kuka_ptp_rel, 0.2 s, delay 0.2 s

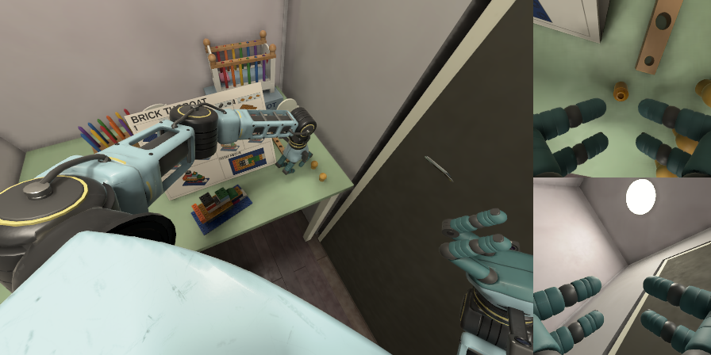R joints -29 10 6 137 -21 64 98, 298 -165 469, 16 50 85, -1 -86 51, 34, tips 19 -25 109, 19 25 109, -19 25 110, -19 -25 110. L joints 66 22 -89 57 -105 71 16, 556 162 28, 0 1 -100, 93 -37 0, 25, tips 19 21 109, 19 -21 109, -19 -21 109, -19 21 109. Torso joints 732. Base. Head 29 57. Camera 113 33 660, 47 26 -84, 48 -88 0

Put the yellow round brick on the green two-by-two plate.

R: GRIP(33.7)
L: PTP_REL {A1 -1.06, A2 -1.14, A3 -0.19, A4 -2.32, A5 -0.16, A6 -1.33, A7 -0.92}
